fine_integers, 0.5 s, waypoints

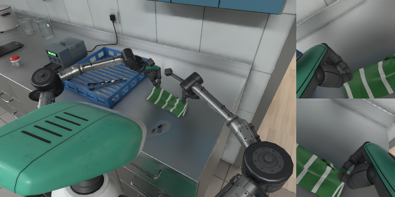R 655 -7 57, 0 26 -97, 100 -3 -1, 0, tips 16 36 125, 17 51 126, 6 45 65, -10 42 58, -22 41 53. L 673 152 71, -1 -25 -97, -100 8 -1, 0, tips 16 -39 125, 17 -53 126, 6 -45 65, -10 -42 58, -22 -41 53. Camera 34 -266 652, 60 45 -66, 55 -83 -7
65461,-678,5721,-21109,-20460,-2701,0,1629,3612,12465,1743,5116,12560,630,4472,6469,-974,4228,5796,-2178,4119,5279,67338,15189,7146,19941,-21716,2632,0,1565,-3936,12516,1699,-5318,12587,611,-4480,6511,-975,-4211,5801,-2169,-4119,5266

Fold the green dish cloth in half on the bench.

68403,-842,3089,-21122,-20461,-2739,17,1605,4506,12177,1847,4211,12205,631,4470,6437,-984,4257,5759,-2111,4132,5212,71096,15035,3373,19968,-21725,2670,17,1580,-4842,12226,1815,-4465,12286,613,-4479,6464,-979,-4217,5802,-2117,-4108,5239
